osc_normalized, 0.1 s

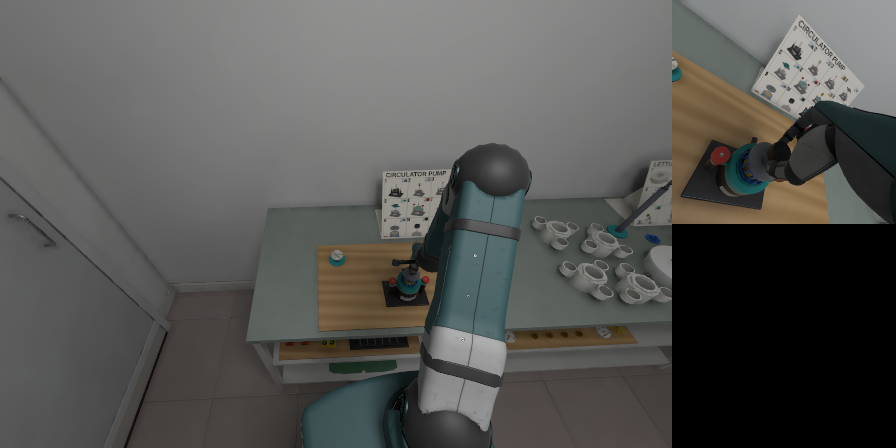R 507 -198 944, 0 0 -100, 90 -43 0, 15, tips 15 27 124, 16 68 125, 6 45 63. Camera 19 158 1739, 67 -12 -73, -18 -98 0

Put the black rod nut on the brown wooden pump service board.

[0.002, -0.046, 0.041, -0.001, 0.000, -0.021, 0.99, 0.000, 0.000, 0.000, 0.000, 0.000, 0.000, 0.000, 0.000, 0.000]
